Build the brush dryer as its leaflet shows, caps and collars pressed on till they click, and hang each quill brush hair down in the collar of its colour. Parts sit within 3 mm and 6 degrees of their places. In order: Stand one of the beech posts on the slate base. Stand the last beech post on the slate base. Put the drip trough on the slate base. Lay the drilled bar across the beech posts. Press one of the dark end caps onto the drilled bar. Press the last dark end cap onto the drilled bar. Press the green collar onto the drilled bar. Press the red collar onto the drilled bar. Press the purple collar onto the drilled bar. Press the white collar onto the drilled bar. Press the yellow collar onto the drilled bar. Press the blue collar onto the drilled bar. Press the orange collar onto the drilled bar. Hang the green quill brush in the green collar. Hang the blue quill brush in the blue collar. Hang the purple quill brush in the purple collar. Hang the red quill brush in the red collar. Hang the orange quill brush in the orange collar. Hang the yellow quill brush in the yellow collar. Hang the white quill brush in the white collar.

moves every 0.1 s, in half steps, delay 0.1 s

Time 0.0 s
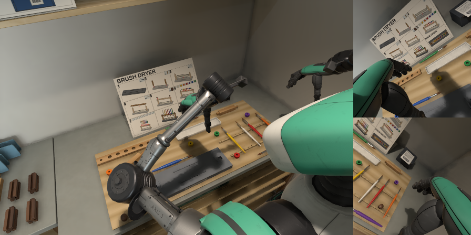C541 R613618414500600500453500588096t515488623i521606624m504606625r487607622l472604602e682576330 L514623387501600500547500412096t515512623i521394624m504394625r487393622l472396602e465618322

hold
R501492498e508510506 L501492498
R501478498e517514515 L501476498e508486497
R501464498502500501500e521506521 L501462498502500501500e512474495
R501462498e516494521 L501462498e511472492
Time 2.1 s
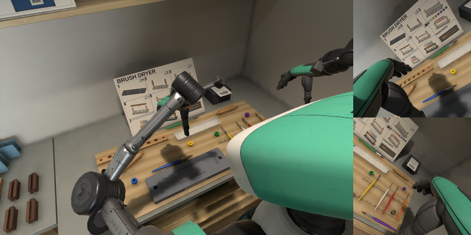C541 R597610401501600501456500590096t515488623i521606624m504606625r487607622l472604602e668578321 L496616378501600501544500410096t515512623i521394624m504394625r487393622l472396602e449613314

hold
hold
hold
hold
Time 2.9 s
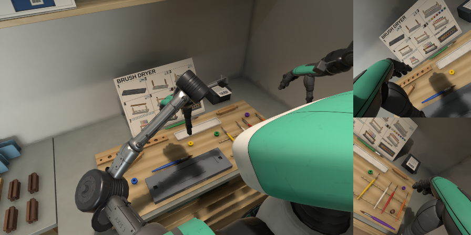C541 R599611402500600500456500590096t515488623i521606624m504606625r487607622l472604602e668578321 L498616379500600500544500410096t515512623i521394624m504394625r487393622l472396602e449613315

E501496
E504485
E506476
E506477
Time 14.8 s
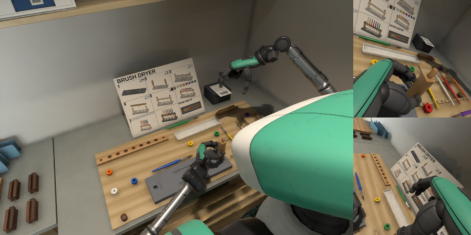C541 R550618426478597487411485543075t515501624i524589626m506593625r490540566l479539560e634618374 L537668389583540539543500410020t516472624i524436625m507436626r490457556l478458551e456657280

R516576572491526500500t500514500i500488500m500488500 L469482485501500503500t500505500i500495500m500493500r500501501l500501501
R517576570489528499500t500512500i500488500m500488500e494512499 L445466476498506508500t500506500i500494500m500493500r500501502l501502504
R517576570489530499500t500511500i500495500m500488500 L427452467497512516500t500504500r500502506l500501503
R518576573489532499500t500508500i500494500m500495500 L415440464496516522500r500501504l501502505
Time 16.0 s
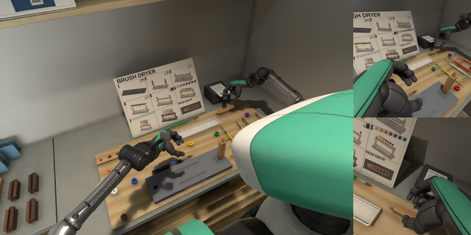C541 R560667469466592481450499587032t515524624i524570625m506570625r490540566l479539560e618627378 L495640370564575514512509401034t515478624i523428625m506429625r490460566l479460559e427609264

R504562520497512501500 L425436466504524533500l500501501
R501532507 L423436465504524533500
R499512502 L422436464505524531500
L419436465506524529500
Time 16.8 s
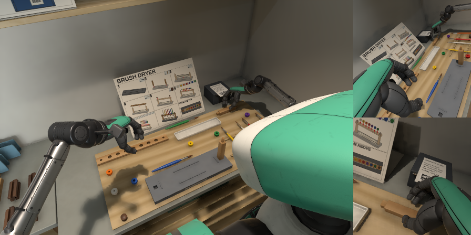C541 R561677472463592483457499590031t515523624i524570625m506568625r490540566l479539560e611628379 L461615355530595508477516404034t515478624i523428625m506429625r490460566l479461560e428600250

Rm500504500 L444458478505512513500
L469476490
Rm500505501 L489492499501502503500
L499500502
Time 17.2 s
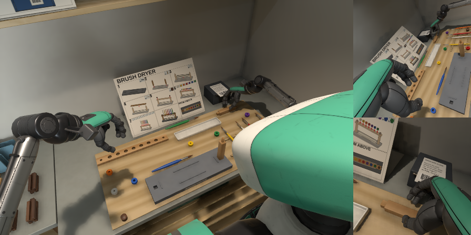C541 R561677472463592483457500590031t515523624i524570625m507568625r490540566l479539560e611628379 L451608351522597510469516406034t515478624i523428625m506429625r490460566l479461560e428598248

Rm499505501
R497504501
R497514501m499505500
R497524501
R497532501m499506500
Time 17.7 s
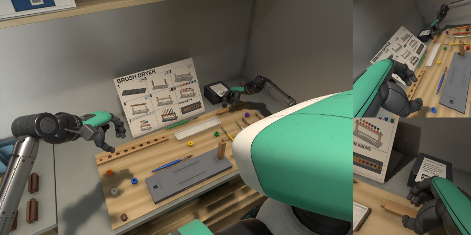C541 R561677472463592484457499590032t515523624i524570625m506569625r490540566l479539560e612628379 L451608351522597510469516406034t515478624i523428625m506429625r490460566l479461560e428598248

R495528502m500505501
R497520501m500498500
R501516498m501496500
R502508496
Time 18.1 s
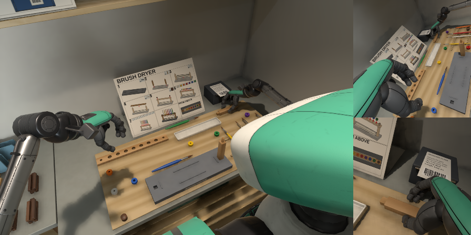C541 R560683473464591482457501590034t515523624i524570625m506574626r490540566l479539560e608629379 L451608352522597509469516406034t515478624i523428625m506429625r490460566l479461560e428598248

hold
Rm500498500
hold
Rt500501500i500498500m499497500
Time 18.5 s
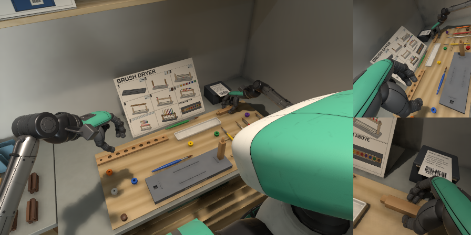C541 R561684472464591482457500590032t515523624i524570625m507571625r490540566l479539560e608629379 L451608351522597510469516406034t515478624i523428625m506429625r490460566l479461560e428598248

Rt500503500i500496500m499495500
hold
Rt500503500i500496500m500495500
Rt500503500i500496500m500495500
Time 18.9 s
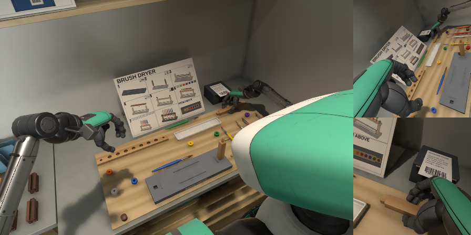C541 R561684472464591482457500590027t515526624i524567625m506567625r490540566l479539560e608629379 L451608351522597509469516406034t515478624i523428625m506429625r490460566l479461560e428598248

Rt500503500i500496500
Rt500503500i500496500m500495500
Rt500501500i500496500m500495500
R500500500i499500500m500499500
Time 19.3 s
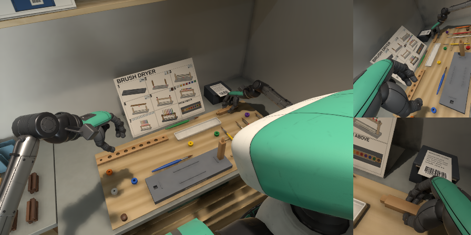C541 R561684472464591482457500590020t515528624i524563625m506563625r490540566l479539560e608629379 L451608351522597509469516406034t515478624i523428625m506429625r490460566l479461560e428598248

R499482497499498497500t501511497i499496498m500496498r500500499l500500499
R496462494502496496500t502522493i498491497m499492496r500500497l501500497
R479448474506490492500t502524492i499489496m499490495
R460452450511484487500t501519494i499491497m499492496r500500497l501501497e556508485
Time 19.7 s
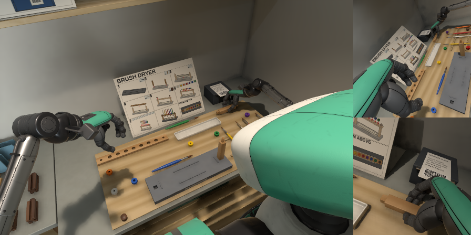C541 R560681472465592482456501590018t516529624i523562625m506562625r490540565l478539559e610629379 L451608351522597509469516406034t515478624i523428625m506429625r490460566l479461560e428598248

R440460427514478485500t502521493i499489497m500490496r500500497l501501497e558508481
R431468413515474483500t502524491i498488496m500489495
R426474409518472482500t502525491r500500497l500500498 L500500500
R427476412520470481500l500500498
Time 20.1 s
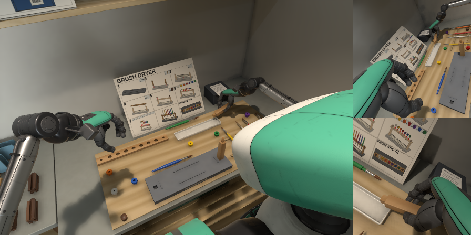C541 R550673459477597487444498583017t515530624i524561625m507562625r490540561l479540555e621631375 L451608351522597509469516406034t515478624i523428625m506429625r490460566l479461560e428598248

R431480413521470484500i498487495r500501497l500500498
R435482418523470484500
R438486421523472484500t503525490r500501498l500501498
R438486421522472486500
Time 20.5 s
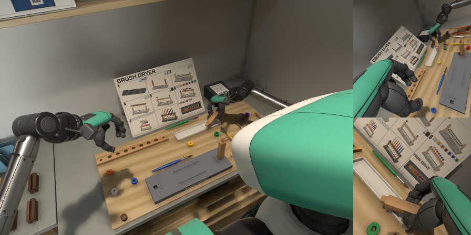C541 R537669442491600500427494568017t515530624i524561625m507562625r490541558l479540553e624632373 L451608351522597509469516406034t515478624i523428625m506429625r490460566l479461560e428598248

R440486422523472489500
R442488423525470490500m499488495r499501499l500501499
R443490426527470491500
R444490427527472491500t502518494i499491497m499492496r500501499e484502506
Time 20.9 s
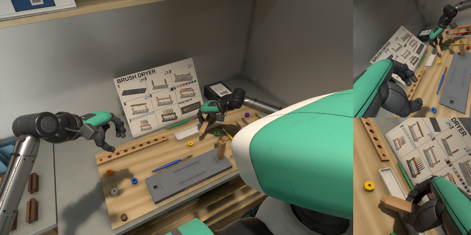C541 R525666427498599516415490551016t515530624i524561625m507562625r490541557l478541551e623633373 L451608351522597509469516406034t515478624i523428625m506429625r490460566l479461560e428598248

R445490425526472492500t502517495i499492497r500502499
R445490425525472494500
R443490424527472495500r500501500
R443492424528472498500
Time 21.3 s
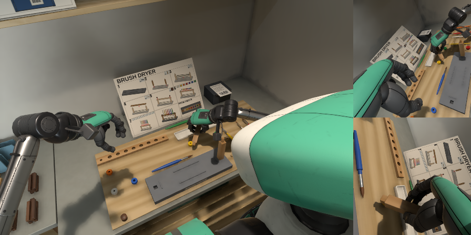C541 R513664412499594534406487531017t515530624i524562625m506562624r490543556l478542551e619634374 L451608351522597509469516406034t515478624i523428625m506429625r490460566l479461560e428599248

R445492425528470498500
R445494425527470500500
R443492424528472502500
R443494421527472504500
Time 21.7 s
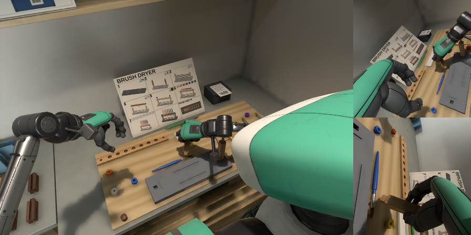C541 R502662397491585551401485508017t515530624i524562625m506562624r490543556l478542551e613638374 L451608351522597509469516406034t515478624i523428625m506429625r490460566l479461560e428598248

R440494418529472505500
R439494415528472507500
R436496411528472507500e452516493
R434500411525472508500
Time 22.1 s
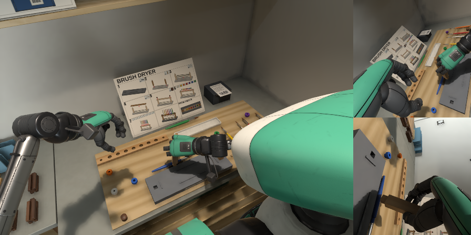C541 R489660381477573564403482485017t515530624i524562625m506562624r490543556l478542551e605642372 L451608351522597509469516406034t515478624i523428625m506429625r490460566l479461560e428598248

R435504413522474509500
R441512420520478510500t502519494i498491497
R458522444514484507500
R478530467509488504500t502522492i498490496m499491496
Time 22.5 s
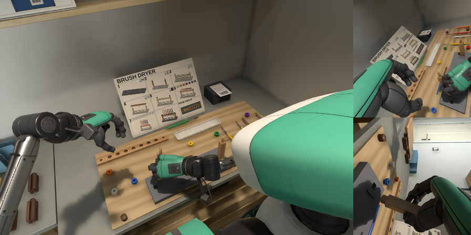C541 R475660364461560570408481465017t515530624i524562625m506562624r490543556l478542551e594646369 L451608351522597509469516406034t515478624i523428625m506429625r490460566l479461560e428598248

R493522488t503524491i498488496m499489496
Rt502517494i499492497m500493497
hold
Ri499491497
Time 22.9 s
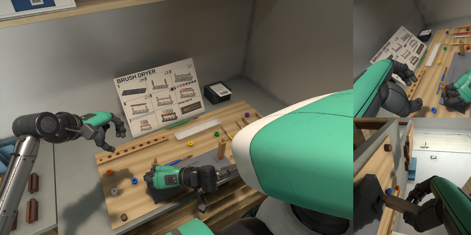C541 R472665359456556570411481459017t516530624i523562625m506562625r490543556l478542551e593649367 L451608351522597509469516406034t515478624i523428625m506429625r490460566l479461560e428598248

Rt501517495
hold
hold
R501498503
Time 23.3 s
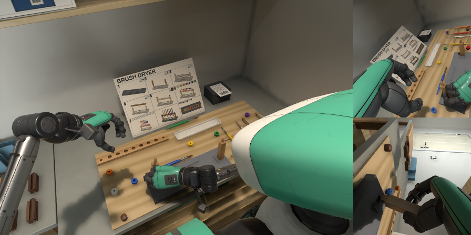C541 R472665359456556570411481459017t516530624i524562625m506562625r490543556l478542551e593649367 L451608351522597509469516406034t515478624i523428625m506429625r490460566l479461560e428598248

hold
R500498500502500501500
hold
hold
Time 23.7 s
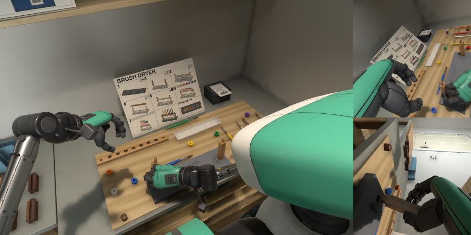C541 R472664360456556570411481459017t516530624i524562625m506562625r490543556l478542551e593649367 L451608351522597509469516406034t515478624i523428625m506429625r490460566l479461560e428598248

R500506500499500497500
R498510499
R498510499
hold
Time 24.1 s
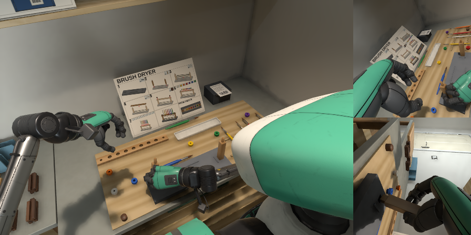C541 R472665360457556570410482460017t516530624i524562625m506562625r490543556l478542551e592649367 L451608351522597509469516406034t515478624i523428625m506429625r490460566l479461560e428598248

R501502503
R504500506
R505500509
R503502508
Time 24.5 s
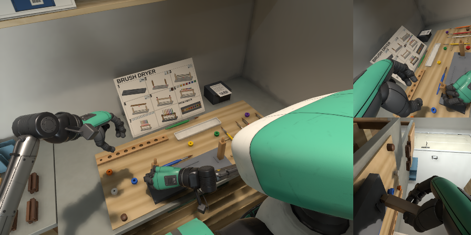C541 R472666360457557570410482459017t516530624i524562625m506562625r490543556l478542551e593649366 L451608351522597509469516406034t515478624i523428625m506429625r490460566l479461560e428598248

R500504500506500496500
R498506490514500494500
R494508480525500490500t501519494m499492497
R491514473532500489500t501522492i499489497m499491496
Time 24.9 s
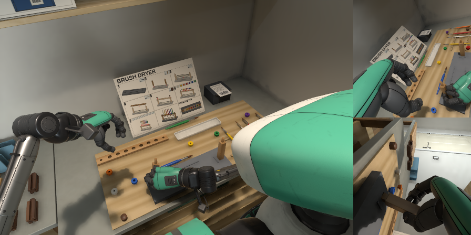C541 R472667360458554573410485459017t516530624i524562625m506562624r490543556l478542551e592649366 L451608351522597509469516406034t515478624i523428625m506429625r490460566l479461560e428598248

R491516478529500490500t501524491i498488496m499489496
R494514484521500493500t500517494i499491497m500492497e478500496
R497508492511500496500
hold
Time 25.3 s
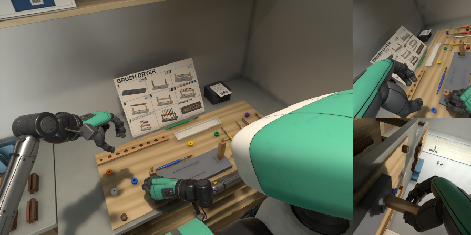C541 R470669356461542582410500457017t515531624i524562625m506562625r490543556l478542551e586650365 L451608351522597509469516406034t515478624i523428625m506429625r490460566l479461560e428598248

Rt502519494
Rt502522493i498490497m499490496
Rt502517495i499492498m499492497
R502500501t501506498i500497499m500497499
R502498501t500499500i500501500m501500500
R500498500500500500500t500499500m501501500
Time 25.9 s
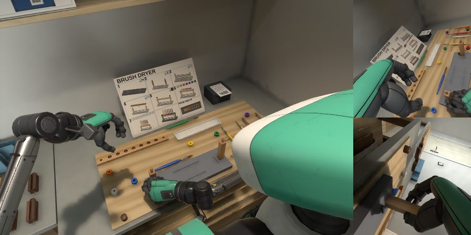C541 R470669356461541583410501457018t515530624i524562625m506562625r490543556l478542551e586650365 L451608351522597509469516406034t515478624i523428625m506429625r490460566l479461560e428598248

R502498496t500498500i500502500m500502500
R509490482t500498500i500502500m500503500
R516478468498502499500t500495500i500506500m500507500r500499501l500499501
R517460464495508497500i500506500r500500503l501497503
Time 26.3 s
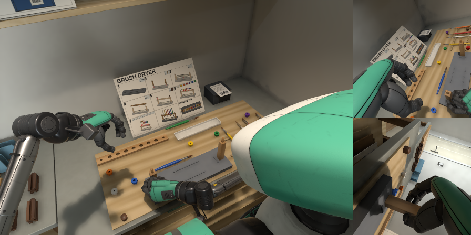C541 R471669355461541583410501457023t515527624i524564625m506565625r490543556l478542551e586650364 L451608351522597509469516406034t515478624i523428625m506429625r490460566l479461560e428598248

R513438473491514496500i500505500r500499504l500499504
R514414494485522495500m500502500r500497505l500499503
R517398515481528493500r500498506l501500505
R526400539478532494500r500500504e455474505
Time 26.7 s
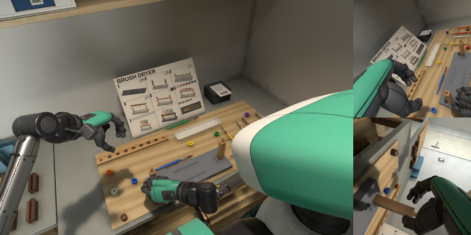C541 R474657350470547583406501466033t515523624i524571625m507571625r490542560l478540554e581650363 L451608351522597509469516406034t515478624i523428625m506429625r490460566l479461560e428598248

R530410557478532494500r500501503l501500504
R535428570478532496500r500500502l500500502
R538444578477532498500
R540460584477534498500r500499501
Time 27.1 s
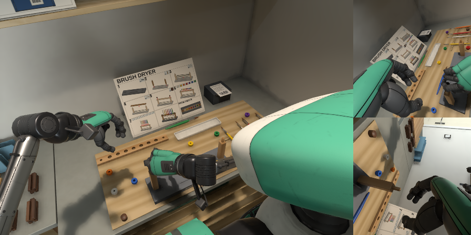C541 R481639360490560579401501487034t515523624i524571625m507571625r490541565l479539559e574645364 L451608351522597510469516406034t515478624i523428625m506429625r490460566l479461560e428598248

R539470585476534499500e511466532
R536478586478532500500e525444550
R536482586479532503500e534438554
R536488586478534505500e532458535
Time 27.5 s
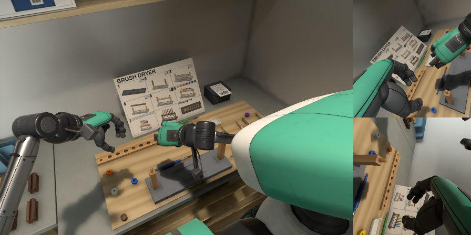C541 R489633377507573568400501510034t515523624i524571625m507571625r490540566l479539559e577639370 L451608351522597510469516406034t515478624i523428625m506429625r490460566l479461560e428598248

R537492584477534507500
R537496584477532507500
R537500584479532507500
R536504586480532510500
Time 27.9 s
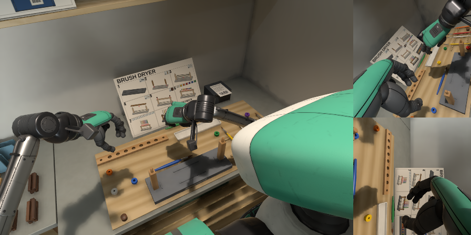C541 R497632394518584552405501533034t515523624i524571625m507571625r490540566l479539559e582634375 L451608351522597510469516406034t515478624i523428625m506429625r490460566l479461560e428598248

R539510585480532510500
R539516585481532511500
R537520584482532514500
R538530583482532514500
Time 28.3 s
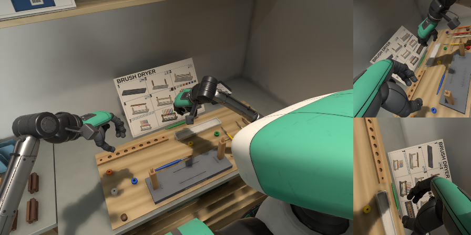C541 R505635411522592534415501553034t515523624i524571625m507571625r490540566l479539559e586634376 L451608351522597509469516406034t515478624i523428625m506429625r490460566l479461560e428598248

R537542580482532514500
R534554576483532516500
R532566571485532517500
R530582561487532518500
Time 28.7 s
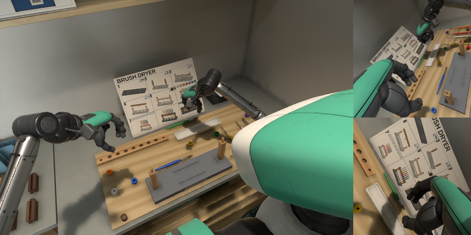C541 R512643427518597516430501571034t515523624i524571625m507571625r490540566l479539559e589636375 L451608351522597510469516406034t515478624i523428625m506429625r490460566l479461560e428598248

R527594551489532519500
R520604536490530520500
R513606524491528518500
R506592512494520513500
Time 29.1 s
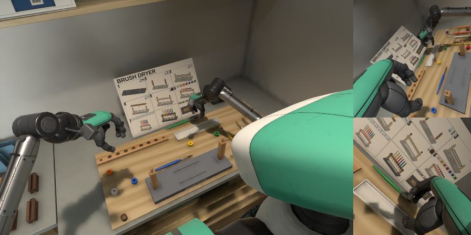C541 R517662437507600504447501585034t515523624i524571625m507571625r490540566l479539559e593643371 L451608351522597509469516406034t515478624i523428625m506429625r490460566l479461560e428598248

R503570504496514509500
R500540500
hold
hold
